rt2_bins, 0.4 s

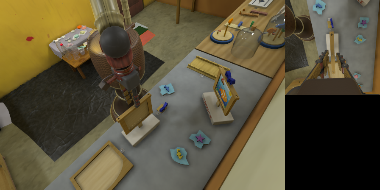R 531 -314 1065, 0 0 -100, 99 -12 0, 28. Base. Camera 853 -519 1577, -48 38 -79, 74 66 -13

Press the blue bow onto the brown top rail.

0 130 148 139 127 128 81 186 128 128 128
